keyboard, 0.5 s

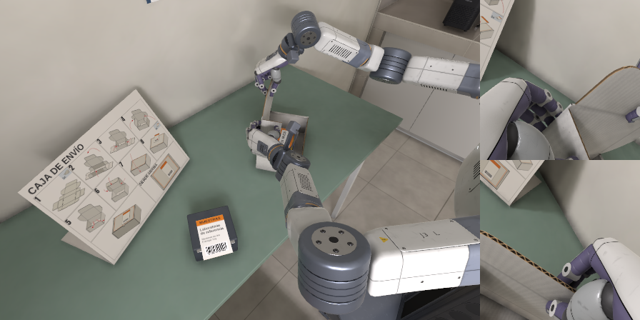R 88 531 764, 9 100 -3, -96 10 26, 0, tips 14 35 124, 22 47 124, 6 47 121, -10 44 57, -22 41 51. L 80 581 657, 26 31 92, 96 0 -27, 40, tips 14 -17 125, 21 -71 126, 4 -71 126, -13 -72 122, -28 -75 110. Base. Camera 764, 0 75 66, 100 0 0

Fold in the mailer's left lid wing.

R> r6 L> a2 r5 w9 q1 l1 x40 thumb 4 -31 -12 index -1 19 -7 middle 1 9 -4 ring 1 6 -2 little 0 5 0
